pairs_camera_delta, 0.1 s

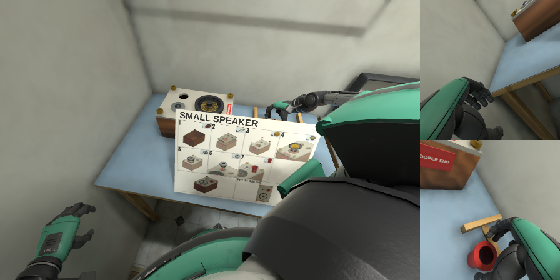R 298 -86 728, -3 62 78, -44 -71 55, 65, tips 15 7 125, 24 87 126, 6 87 125, -10 40 66, -21 39 60. L -358 244 467, -13 25 96, 18 96 -22, 46, tips 15 -17 124, 21 -77 125, 4 -77 125, -13 -77 121, -27 -79 109. Base. Head -35 48. Camera 569, 4 -62 -79

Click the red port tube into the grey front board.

R: position x=+0 y=+2 z=+4 grip=+1 thumb thumb_x=+0 thumb_y=+0 thumb_z=+0 index index_x=+0 index_y=+0 index_z=+0 middle middle_x=+0 middle_y=+0 middle_z=+0 ring ring_x=+0 ring_y=+0 ring_z=+1 little little_x=+1 little_y=+0 little_z=+0 | L: grip=+1 thumb thumb_x=+0 thumb_y=+0 thumb_z=+0 index index_x=+0 index_y=-1 index_z=+1 middle middle_x=+1 middle_y=+0 middle_z=+0 ring ring_x=+0 ring_y=+0 ring_z=+0 little little_x=+0 little_y=+0 little_z=+0 | base forward=+0 left=+0 turn_left=+0.0
